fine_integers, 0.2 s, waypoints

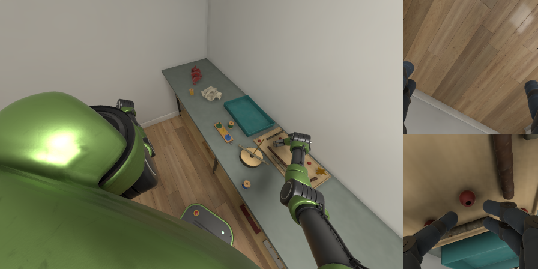R 783 -157 48, 21 40 -89, -71 69 14, 30, tips 0 -24 146, 12 23 147, -12 22 147. L 283 730 73, 0 0 -100, -100 0 0, 126, tips 0 75 145, 12 -74 147, -12 -74 147. Base. Camera 95 40 856, 48 30 -83, 53 -85 0
78256,-15723,4819,-10357,25442,4269,2953,0,-2417,14575,1151,2272,14670,-1152,2222,14712,28319,72991,7309,22194,-22194,1,12610,0,7519,14543,1152,-7410,14652,-1152,-7410,14652,0,0,0

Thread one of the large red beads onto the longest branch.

78272,-15711,3209,-10218,25493,4234,2807,0,-2170,14573,1152,2077,14667,-1151,1977,14710,28320,72989,7308,22203,-22196,-2,12610,0,7519,14542,1152,-7410,14652,-1151,-7410,14652,6,-2,4
